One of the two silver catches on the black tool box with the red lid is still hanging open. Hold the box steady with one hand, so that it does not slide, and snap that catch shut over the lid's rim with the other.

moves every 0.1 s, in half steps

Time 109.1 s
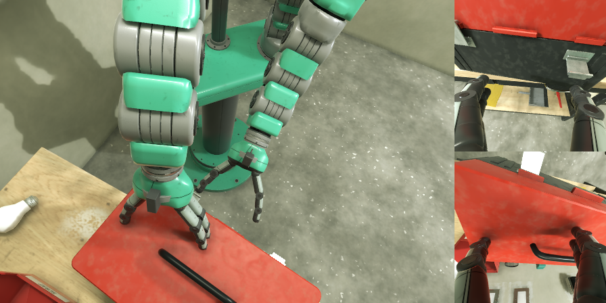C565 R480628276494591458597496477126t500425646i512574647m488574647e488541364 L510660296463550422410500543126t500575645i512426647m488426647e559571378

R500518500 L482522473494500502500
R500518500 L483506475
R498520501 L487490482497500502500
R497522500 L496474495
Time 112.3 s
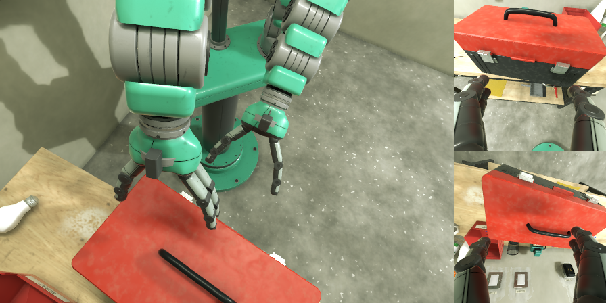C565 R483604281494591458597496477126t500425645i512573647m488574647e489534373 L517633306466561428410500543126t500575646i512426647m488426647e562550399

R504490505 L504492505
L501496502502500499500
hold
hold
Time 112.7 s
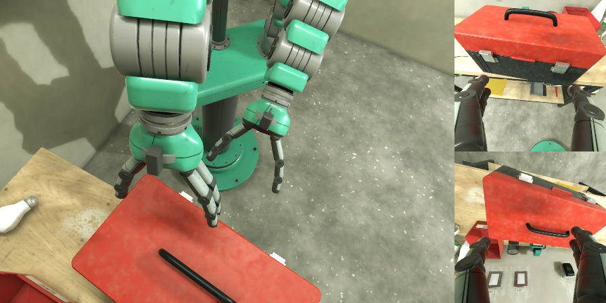C565 R483604282494591458597496477126t500425645i512573647m488574647e489533374 L517632306466562429410500543126t500575646i512426647m488426647e562549400

hold
hold
hold
hold
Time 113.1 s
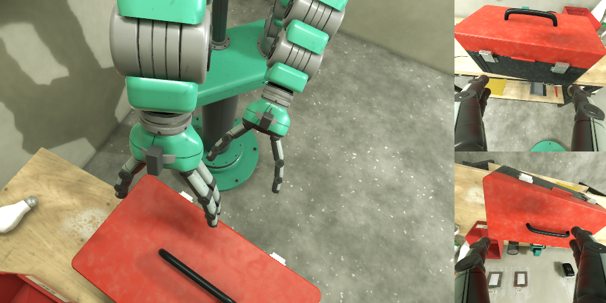C565 R483604282494591458597496477126t500425645i512573647m488574647e489533374 L517632306466562429410500543126t500575646i512426647m488426647e562549400

hold
hold
hold
hold
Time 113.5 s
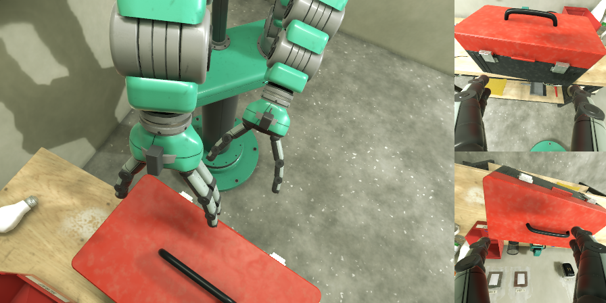C565 R483604282494591458597496477126t500425645i512573647m488574647e489533374 L517632306466562429410500543126t500575646i512426647m488426647e562549400

done
